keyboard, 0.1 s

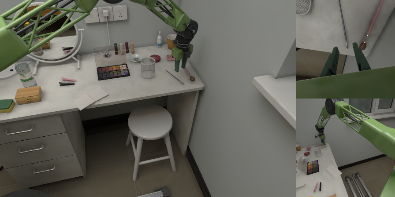R 175 694 970, -1 100 -1, 78 1 63, 40. Base. Camera 772, 0 68 73, 100 0 0

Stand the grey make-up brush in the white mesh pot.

> d1 f6 e1
